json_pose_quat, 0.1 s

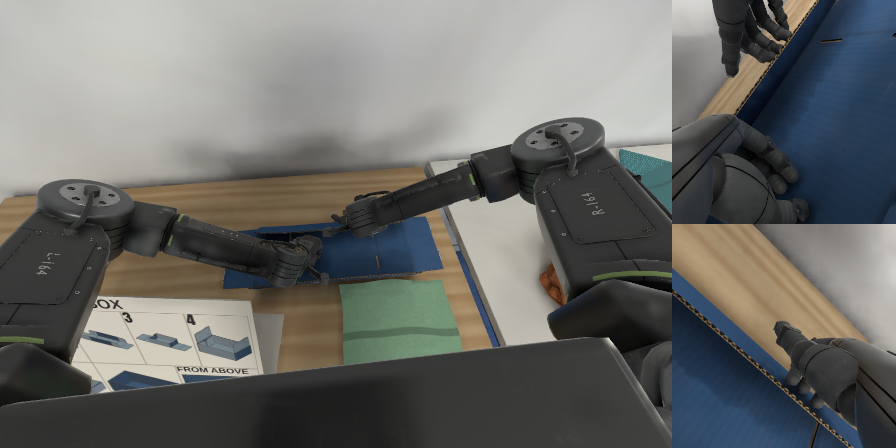R 467 -82 48, -13 0 -99, 99 0 -13, 0, tips 54 80 67, 19 68 89, 4 73 93, -12 67 89, -27 87 86. L 416 22 15, 0 0 -100, -92 38 0, 14, tips 13 -27 105, 18 -53 105, 4 -52 105, -10 -53 102, -24 -54 92. Base. Head -6 57. Camera 122 -8 649, 54 -5 -84, -10 -99 0
{"right": {"position": [0.467, -0.082, 0.048], "rotation": [0.048, -0.706, -0.705, 0.047], "gripper": 0.000, "thumb": [0.054, 0.080, 0.067], "index": [0.019, 0.068, 0.089], "middle": [0.004, 0.073, 0.093], "ring": [-0.012, 0.067, 0.089], "little": [-0.027, 0.087, 0.086]}, "left": {"position": [0.416, 0.022, 0.015], "rotation": [0.002, 0.555, -0.832, 0.000], "gripper": 0.014, "thumb": [0.013, -0.027, 0.105], "index": [0.018, -0.053, 0.105], "middle": [0.004, -0.052, 0.105], "ring": [-0.010, -0.053, 0.102], "little": [-0.024, -0.054, 0.092]}, "base": [0.000, 0.000, 0.000], "head": [-0.101, 1.001]}

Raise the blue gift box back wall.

{"right": {"position": [0.486, -0.085, 0.061], "rotation": [0.051, -0.706, -0.704, 0.049], "thumb": [0.054, 0.081, 0.067], "index": [0.019, 0.068, 0.088], "middle": [0.004, 0.071, 0.093], "ring": [-0.011, 0.065, 0.089], "little": [-0.027, 0.086, 0.087]}, "left": {"position": [0.415, 0.023, 0.009], "rotation": [0.001, 0.556, -0.831, -0.001], "gripper": 0.018, "thumb": [0.012, -0.023, 0.105], "index": [0.018, -0.055, 0.107], "little": [-0.023, -0.053, 0.092]}}
